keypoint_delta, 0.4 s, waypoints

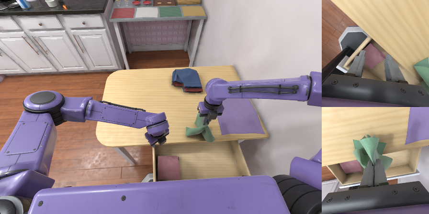R 218 586 283, 5 99 -15, 100 -4 6, 6. L -16 635 201, 0 100 0, 81 0 59, 47. Base. Head -3 58. Camera 1522, 0 85 53, 100 0 0

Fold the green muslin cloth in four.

R527501428519494473510492473 L477491571481499512519499487
